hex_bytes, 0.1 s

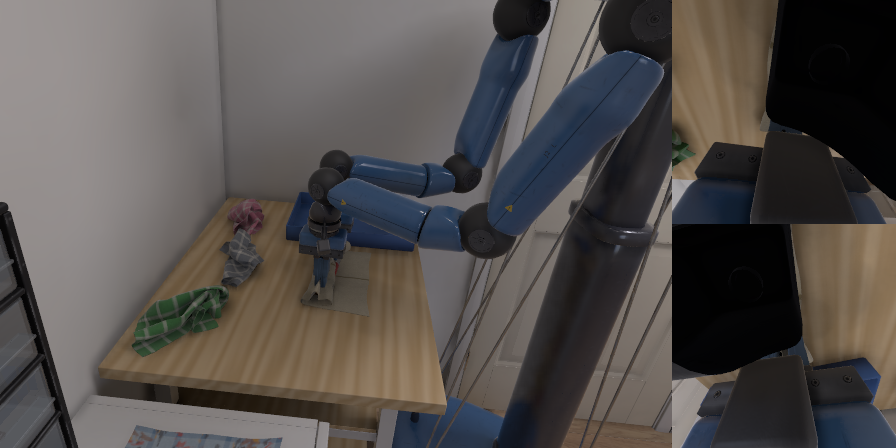R 22 547 949, 1 100 -1, -98 1 17, 15. L 1 550 833, 0 100 0, 99 0 -17, 2. Base. Camera 583, 3 44 90, 100 -6 0

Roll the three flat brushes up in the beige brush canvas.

800800800800800800EAC800800800800800800FDC800800800
